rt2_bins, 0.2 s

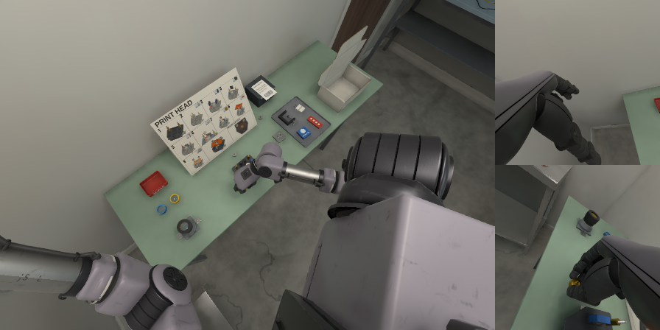R 283 -266 923, 1 0 -100, 61 79 0, 11, tips 15 33 125, 21 59 126, 5 60 125, -12 42 57, -28 39 52. L 606 140 1349, 0 0 -100, -100 0 0, 96, tips 15 12 123, 26 -105 124, 5 -106 125, -16 -106 122, -40 -102 103. Base. Head -66 68. Camera 183 -52 1764, 15 -34 -93, -92 -40 0

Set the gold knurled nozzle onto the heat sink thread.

0 135 105 144 130 127 188 254 129 130 127 127 127 127 128 128 128 128 129 127 128 129 127 128 128 128 128 128 128 0 128 128 128 128 128 128 128 128 128 128 128 128 128 128 128 128 128 128 128 128
